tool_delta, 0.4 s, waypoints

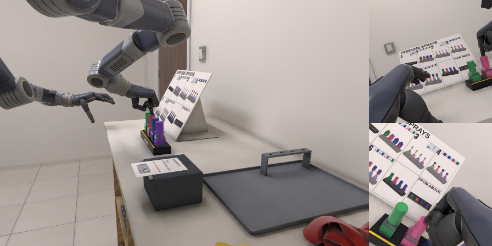R -127 191 944, 29 92 26, 85 -37 38, 0, tips 21 44 80, 17 51 125, 6 44 74, -10 40 66, -22 39 60. L -366 219 1109, 73 66 -15, -67 67 -33, 96, tips 15 12 123, 21 -106 124, 4 -106 125, -13 -107 122, -28 -104 102. Base. Camera 1149, 0 24 97, 100 -1 0

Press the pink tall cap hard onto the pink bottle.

R496485522505497499500t500500501i502490496m500500500r500500500l500500500 L499500501500500500500 B500500500
